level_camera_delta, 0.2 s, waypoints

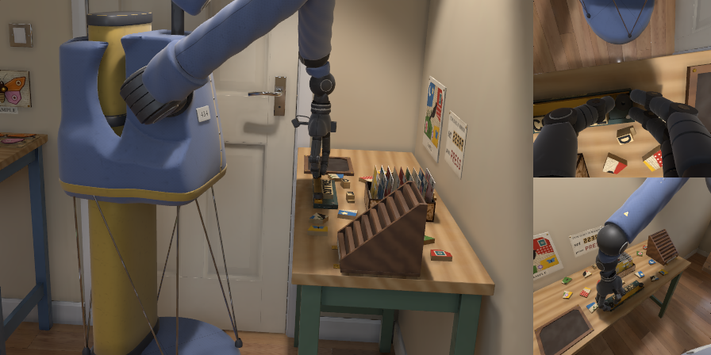R 174 543 1964, 0 100 0, 25 0 97, 22, tips 0 -23 176, 15 22 178, -15 22 178. Base. Camera 1414, 1 28 96, 100 -3 0

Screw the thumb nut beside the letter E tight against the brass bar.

R501498498500452500501t500499500i500500500m500500500 B500500500
